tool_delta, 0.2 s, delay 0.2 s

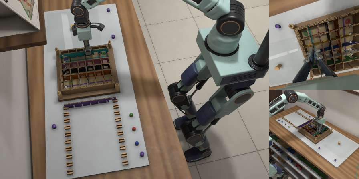R -227 1140 982, 0 100 0, 18 0 -98, 3. Base. Camera 1231, 0 83 55, 100 0 0

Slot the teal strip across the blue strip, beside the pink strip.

R500500512500500500497 B500500500
